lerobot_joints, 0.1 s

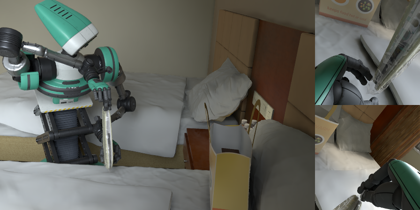R joints 151 19 -109 125 -123 77 -71, 522 48 344, 37 3 -93, 92 9 37, 0, tips 15 44 125, 26 52 126, 6 46 125, -10 43 56, -22 42 51. L joints 10 30 -44 123 131 56 -39, 494 62 71, 66 -56 -50, -65 -76 0, 31, tips 15 -25 124, 23 -71 125, 6 -70 125, -10 -40 65, -21 -39 59. Torso joints 68. Camera 1709 -419 819, -81 49 -34, 50 86 5
{"right_j1.pos": 151.2, "right_j2.pos": 19.3, "right_j3.pos": -109.1, "right_j4.pos": 125.4, "right_j5.pos": -122.7, "right_j6.pos": 77.3, "right_j7.pos": -70.8, "right_grip.pos": 0, "right_thumb_x.pos": 14.7, "right_thumb_y.pos": 44.2, "right_thumb_z.pos": 125.2, "right_index_x.pos": 25.6, "right_index_y.pos": 51.9, "right_index_z.pos": 126.2, "right_middle_x.pos": 5.6, "right_middle_y.pos": 46.2, "right_middle_z.pos": 124.6, "right_ring_x.pos": -9.9, "right_ring_y.pos": 43.0, "right_ring_z.pos": 55.6, "right_little_x.pos": -22.1, "right_little_y.pos": 41.8, "right_little_z.pos": 50.7, "left_j1.pos": 9.7, "left_j2.pos": 29.9, "left_j3.pos": -44.0, "left_j4.pos": 123.0, "left_j5.pos": 131.0, "left_j6.pos": 56.2, "left_j7.pos": -38.8, "left_grip.pos": 32, "left_thumb_x.pos": 15.2, "left_thumb_y.pos": -25.0, "left_thumb_z.pos": 123.7, "left_index_x.pos": 23.1, "left_index_y.pos": -71.2, "left_index_z.pos": 124.7, "left_middle_x.pos": 6.5, "left_middle_y.pos": -70.4, "left_middle_z.pos": 124.6, "left_ring_x.pos": -10.2, "left_ring_y.pos": -40.2, "left_ring_z.pos": 65.2, "left_little_x.pos": -21.5, "left_little_y.pos": -39.0, "left_little_z.pos": 58.9, "t1.pos": 67.6}

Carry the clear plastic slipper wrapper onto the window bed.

{"right_j1.pos": 151.2, "right_j2.pos": 19.3, "right_j3.pos": -109.1, "right_j4.pos": 125.4, "right_j5.pos": -122.7, "right_j6.pos": 77.3, "right_j7.pos": -70.7, "right_grip.pos": 0, "right_thumb_x.pos": 19.2, "right_thumb_y.pos": 81.9, "right_thumb_z.pos": 105.5, "right_index_x.pos": 17.7, "right_index_y.pos": 29.9, "right_index_z.pos": 116.6, "right_middle_x.pos": 4.3, "right_middle_y.pos": 31.6, "right_middle_z.pos": 115.1, "right_ring_x.pos": -10.7, "right_ring_y.pos": 42.7, "right_ring_z.pos": 55.9, "right_little_x.pos": -21.4, "right_little_y.pos": 41.0, "right_little_z.pos": 51.5, "left_j1.pos": 10.7, "left_j2.pos": 28.7, "left_j3.pos": -44.3, "left_j4.pos": 121.4, "left_j5.pos": 130.9, "left_j6.pos": 56.1, "left_j7.pos": -38.9, "left_grip.pos": 37, "left_thumb_x.pos": 15.4, "left_thumb_y.pos": -21.0, "left_thumb_z.pos": 124.4, "left_index_x.pos": 24.2, "left_index_y.pos": -72.5, "left_index_z.pos": 125.5, "left_middle_x.pos": 6.5, "left_middle_y.pos": -72.0, "left_middle_z.pos": 125.3, "left_ring_x.pos": -9.7, "left_ring_y.pos": -40.2, "left_ring_z.pos": 65.5, "left_little_x.pos": -21.4, "left_little_y.pos": -39.2, "left_little_z.pos": 59.8, "t1.pos": 67.6}
